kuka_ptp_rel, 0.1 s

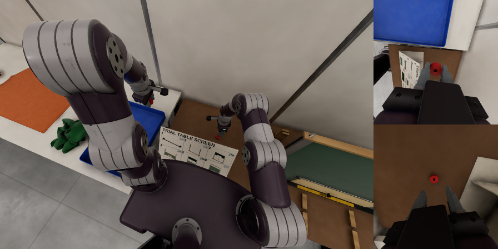R joints -21 78 -4 81 -1 26 91, 493 -20 845, -1 -1 -100, -93 -36 1, 50. L joints 28 0 10 130 -1 23 61, 349 342 1160, 24 13 -96, 97 -5 24, 29. Torso joints 831. Base. Camera 5 25 1690, 47 18 -86, 35 -93 0

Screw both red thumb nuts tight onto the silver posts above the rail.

R: PTP_REL {A1 -0.02, A2 2.36, A3 0.08, A4 -2.36, A5 -0.01, A6 -0.08, A7 0.03}
L: GRIP(0.0)
